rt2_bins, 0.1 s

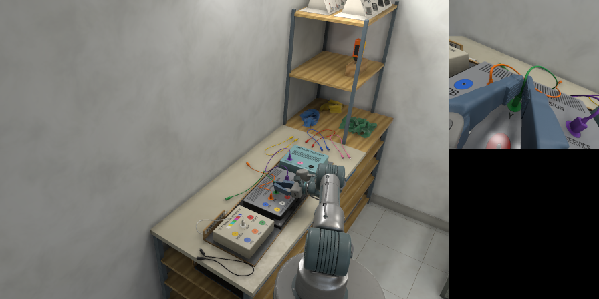R 292 -715 107, 96 -17 -21, -16 -99 4, 4. Base. Camera 83 805 1325, 25 -80 -55, -96 -29 -2

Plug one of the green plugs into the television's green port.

0 128 128 129 127 128 127 216 128 128 128
